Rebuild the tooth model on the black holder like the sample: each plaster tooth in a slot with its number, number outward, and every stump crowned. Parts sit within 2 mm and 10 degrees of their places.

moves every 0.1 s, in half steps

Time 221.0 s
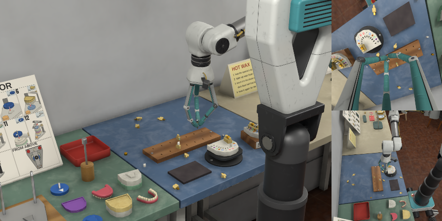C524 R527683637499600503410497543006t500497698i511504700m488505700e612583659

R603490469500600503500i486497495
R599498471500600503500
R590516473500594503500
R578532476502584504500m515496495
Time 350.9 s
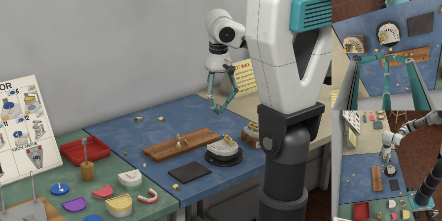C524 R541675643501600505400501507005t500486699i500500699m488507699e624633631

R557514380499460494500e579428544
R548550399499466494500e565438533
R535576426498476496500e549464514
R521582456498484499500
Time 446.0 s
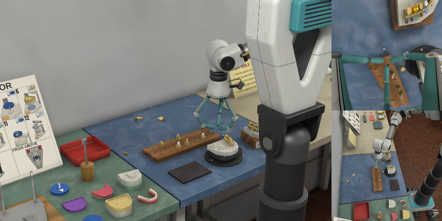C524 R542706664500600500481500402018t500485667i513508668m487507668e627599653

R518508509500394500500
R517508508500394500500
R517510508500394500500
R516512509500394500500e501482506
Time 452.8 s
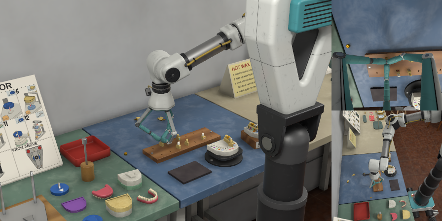C524 R494708645499600500600501506004t500491667i507504667m493504667e579599650

hold
R500502497
R500502497
hold
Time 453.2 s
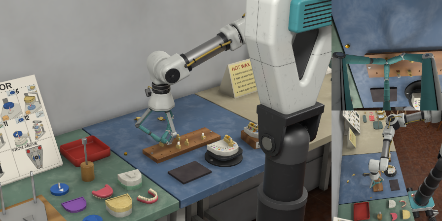C524 R494709645499600500600501506004t500491667i507504667m493504667e579600650

hold
hold
R501496498i497497498m502499500
R500492497
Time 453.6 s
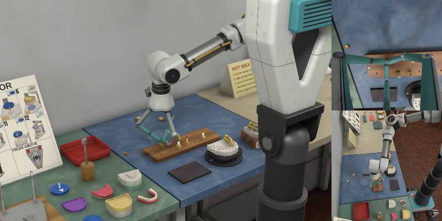C524 R494709645499600500600501506004t500491667i508504667m494503666e579600650

hold
R498492496
R498496496
R498498496
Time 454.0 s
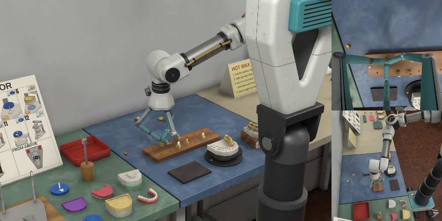C524 R494708645499600500600501506004t500491667i508504667m493504668e579599650

R500502497
R500504497
R500504497
hold
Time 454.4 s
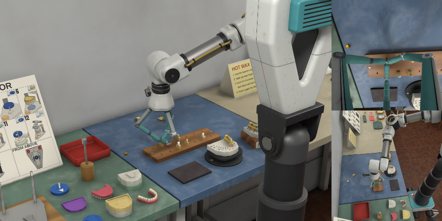C524 R494709645499600500600501506004t500491667i508504667m493504667e579600650

hold
hold
hold
R500496497
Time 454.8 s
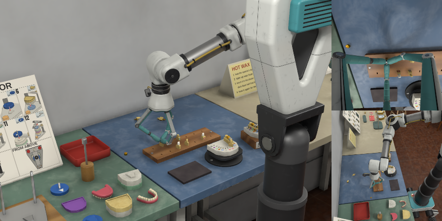C524 R494709645499600500600501506004t500491667i508504667m493504667e579600649

R501492498
R503492500
R504494501
hold
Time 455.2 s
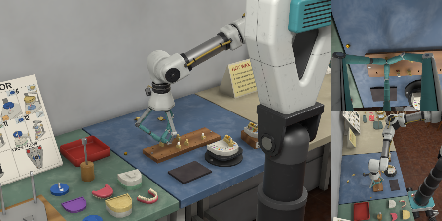C524 R494708645499600500600501506004t500491667i508504667m493504668e579599650

R501500498t500503498i497498499m502497499
R501502498
R500504497
hold
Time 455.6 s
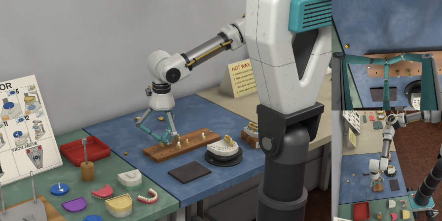C524 R495708645499600500600501506004t500491666i507504667m493503668e580599650

R500502497t500502499m502499498
hold
hold
Rm503499499
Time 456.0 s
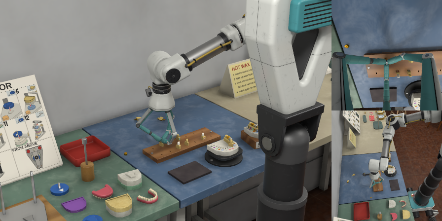C524 R495709645499600500600501506004t500491666i508504667m493503667e580600650

Ri497497498
R500500497
hold
hold
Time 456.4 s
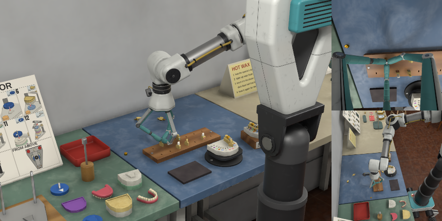C524 R495709645499600500600501506004t500491666i508504667m493504667e580600650

R500496497
R500492497
R498492496
R498494493
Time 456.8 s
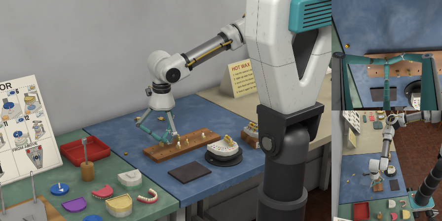C524 R495708645499600500600501506004t500491666i508504667m493504667e580599650

hold
R499500494
R500502497
R500504497
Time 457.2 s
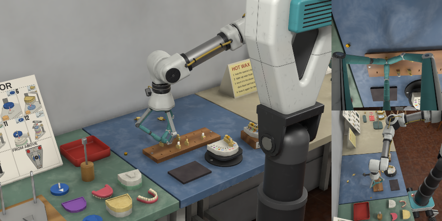C524 R494708644499600500600501506004t500491666i508504667m494504667e579600650

hold
R500502497
hold
hold
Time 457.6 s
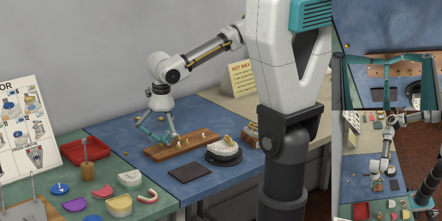C524 R494709644499600500600501506004t500491666i508504667m494504667e579600649

hold
hold
R500500497t500501500i497498498m502499499
Ri499499499m501500500
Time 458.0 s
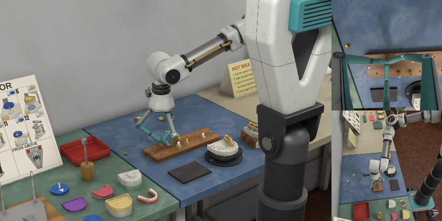C524 R494709644499600500600501506004t500491667i508504667m494504667e579600649

Rt500499500i501500500m499500500
Ri501501500m499501500
Rt500498500i502501500m498501500
Rt500497500i502501500m498501500
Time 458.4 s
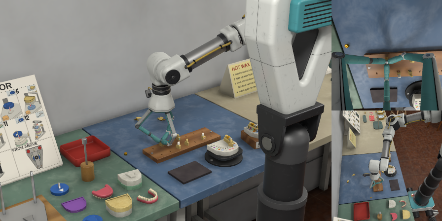C524 R494709644499600500600501506007t500489667i509505668m492505668e579600649

Rt500495500i504502500m495503500
Rt500497500
Rm497502500
hold
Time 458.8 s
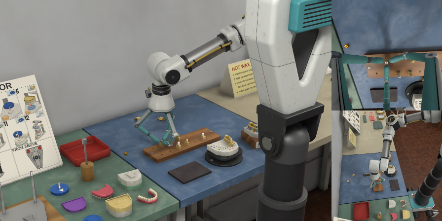C524 R494709644499600500600501506017t500485667i513507668m487508668e579600649

Rt500500501
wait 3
R500490497
R500484497
R500472497
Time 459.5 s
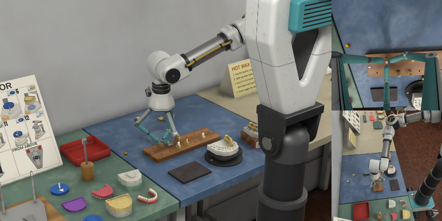C524 R494708644499600500600501506017t500485668i513507668m487508668e579600650

R500464497
R500458497
R500458497
R501468498
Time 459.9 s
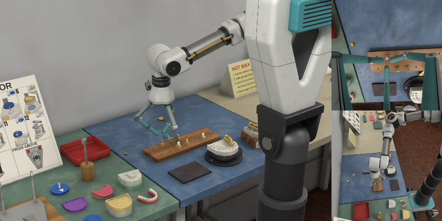C524 R494702644499600500600501506017t500485668i513507668m487508668e580597651

R501482498
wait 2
Rt500499500
Rt500490510i508505510m492505510
Rt500465527i529517527m471517527
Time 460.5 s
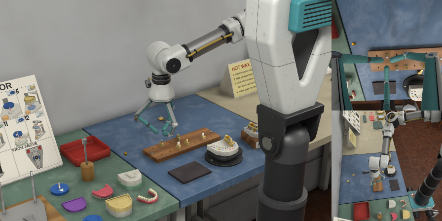C524 R494701644499600500600501506023t500481671i515509671m485509671e581596652

Rt500439529i553531530m447530530
Rt500441517i556533517m444532517
Rt500467504i535520503m465520503
Rt500484499i514508499m486508499
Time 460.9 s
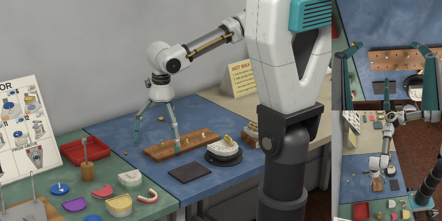C524 R494701644499600500600501506170t500411701i580546700m420546700e581596652

Ri504502499m496502499
hold
R500496497t500502500i498499500m502499500
R501486498500504500500t500509500i493496500m507496500
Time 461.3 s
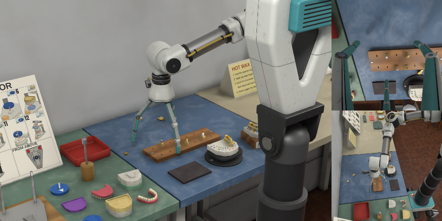C524 R494701644499600500600501506175t500406700i581547700m418547700e581596652

R504474498500506500500t500511500i490494500m510494500e500482507
R506466499501510498500t500511500i491494500m510495500e506476509
R509464502501514498500t500511500i490494500m510495500
R518472503498526499500t500511500i490495500m510495500
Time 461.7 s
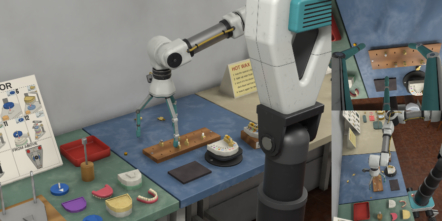C524 R496696645500600501600500499142t500423700i567539700m433539700e582593653

R530482507498540499500t500510500i490495500m509494500
R542486511500552500500t500510500i490494500m509494500
R548484513500562500500t500511500i491494500m509494500
R555484516500568500500t500510500i490494500m510495500
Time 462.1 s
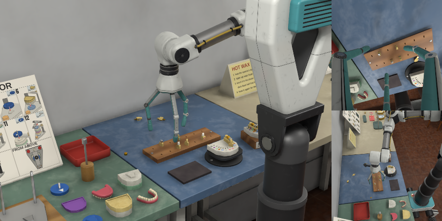C524 R502693647500600500595500470113t500437700i554531700m445531700e588592655

R560486517500574500500t500511500i490494500m510495500
R561488518501576498500t500511500i490494500m510494500
R561490518500578500500t500511500i490494500m510494500
R564492518500578500500t500511500i490494500m510494500
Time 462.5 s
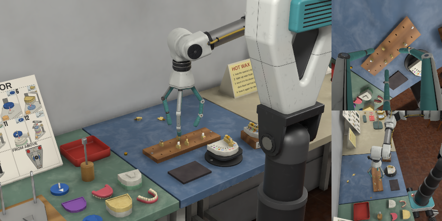C524 R512692650500600500574500432083t500452700i541523700m458524700e599593656

R564496518500578500500t500512500i490494500m510494500
R561500518501574498500t500512500i489494500m511494500e560502503
R555504516500572497500t500513500i489494500m511494500
R549510514500566497500t500513500i489494500m511494500
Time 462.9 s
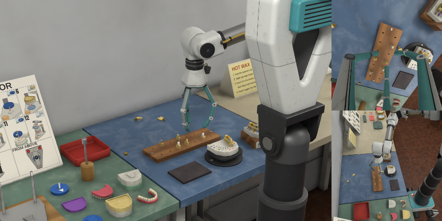C524 R523692653500600500539500408050t500469700i527516700m472516700e610594657

R542512511500558500500t500513500i489494500m511494500
R531512508500542500500t500506500i495497500m505497500
R521508506500528500500t500504500i495497500m505497500
R513504500500518500500t500505498i495497498m505497498
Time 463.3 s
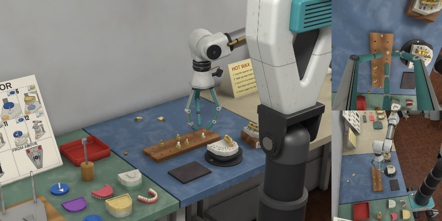C524 R528694655500600500516500401029t500480700i518510700m481511700e615595656

R508502499500514500500t500507498i492496498m508495498
Rt500499500i500500501m500499500
Ri503501501m498501501
hold
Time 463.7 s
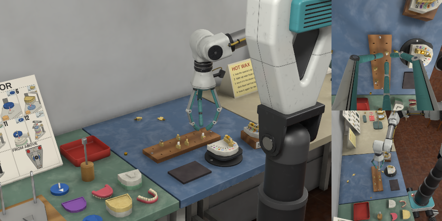C524 R529695655500600500511500401026t500480699i517509699m483509699e617596656

Ri501501500
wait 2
R500500497
R500504497
R500510497
R500512497
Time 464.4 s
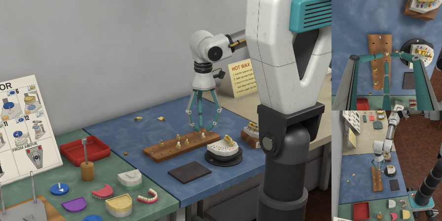C524 R529696655500600500511500401027t500480699i517510699m483510699e616596655

R500512497
R500512497
hold
hold
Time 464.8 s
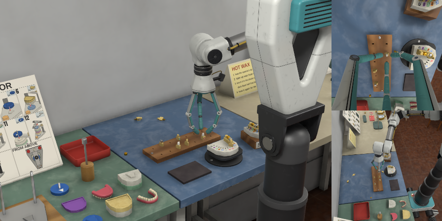C524 R529698655500600500511500401027t500480699i517510699m483510699e616597655

hold
R500498497
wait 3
R500510497
R500522497
R500528497
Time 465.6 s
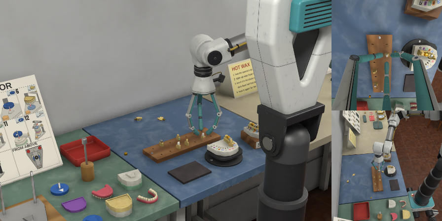C524 R529700655500600500511500401027t500480699i517510699m483510699e616598655

R500526497
R500520497
R500514497
R500508497
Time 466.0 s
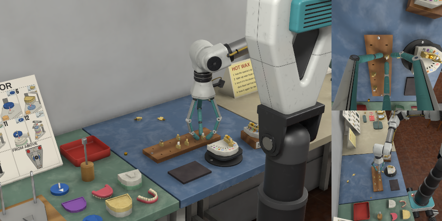C524 R529704655500600500511500401027t500480699i517510699m483510699e615600654

hold
hold
hold
Rt500505500i496497500m504498500
hold
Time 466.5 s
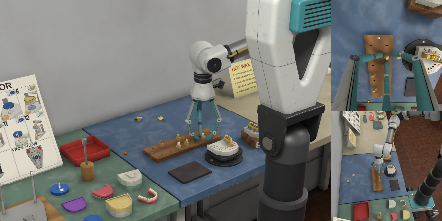C524 R529704655500600500511500401024t500481699i516509700m484509699e615601654

Rt500505500i496497500m504498500
Rt500505500i496498500m504498500
Rt500501500i499500500m504498500
Rt500499500
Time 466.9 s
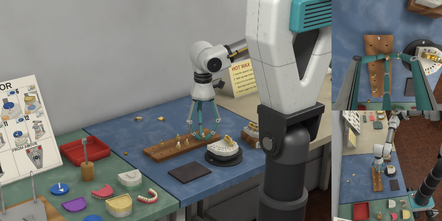C524 R529704655500600500511500401015t500486700i513508700m490506699e615601654

R500498497m504498500
hold
Rm504498501
Rm504498501
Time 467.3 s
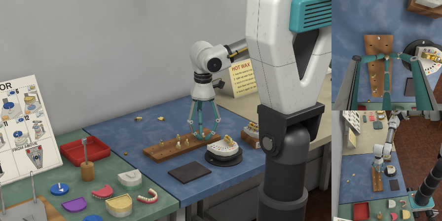C524 R529704655500600500511500401013t500485700i513508700m494504700e615601654

Rm504497500
Rt500505498i494496498m504497497
Rt500509497i490494496m507496495
Rt500506498i492495497m505497497
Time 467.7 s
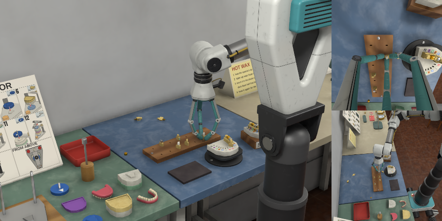C524 R529704655500600500511500401007t500486699i511507699m497502698e615601654

hold
Rm504498499
hold
Ri494495498
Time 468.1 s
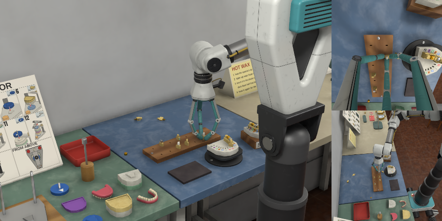C524 R529704655500600500511500401007t500486699i511508699m497502699e615601654

hold
hold
R500494497
R500488497
